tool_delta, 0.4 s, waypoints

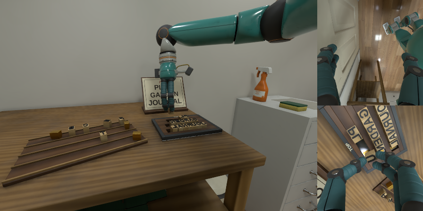R 38 133 456, 5 98 -18, -20 -17 -97, 13, tips 0 -15 145, 12 18 147, -12 12 145. L -301 -74 -274, -1 100 0, 96 1 27, 126, tips 0 75 145, 12 -74 147, -12 -74 147. Base. Head -46 16. Camera 202, 0 27 96, 100 0 0

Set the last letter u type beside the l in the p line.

R515487517499501486487t500503499i500496499m500500500 L500500500500500498500 B500500500
